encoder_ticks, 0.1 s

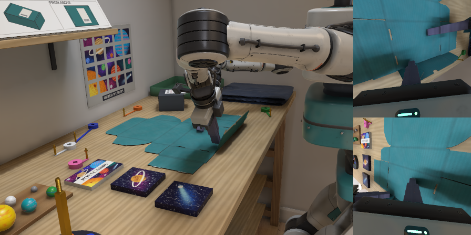R joints 60 38 -66 95 -90 68 -133, 483 -49 816, 2 58 -81, 1 -81 -58, 0. L joints 104 45 -121 118 -74 40 -122, 385 65 830, -1 -50 -86, -2 -86 50, 0. Torso joints 299. Base. Camera 65 984 1216, 42 -85 -31, -90 -43 -4
2728,2482,1299,3129,1018,2819,538,0,3232,2561,675,3387,1206,2503,666,0,299,0,0,2048

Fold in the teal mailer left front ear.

2717,2470,1286,3115,1009,2815,534,0,3223,2563,705,3337,1258,2541,605,0,298,0,0,2048
